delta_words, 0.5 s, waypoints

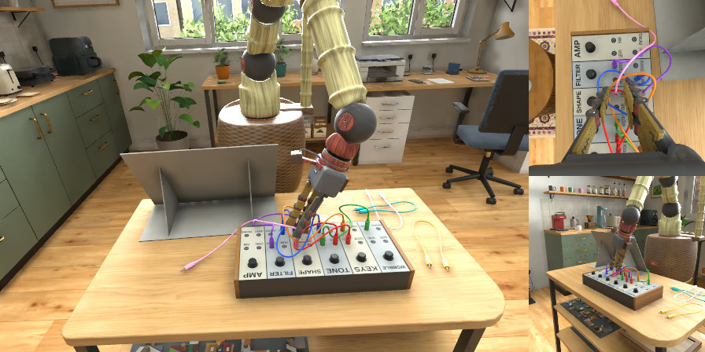R 65 456 581, -40 92 -1, -3 0 100, 26. Base. Camera 576, -2 48 88, 100 4 0

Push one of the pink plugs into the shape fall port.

R right 6 up 19 cw 1 open 1 B500500500
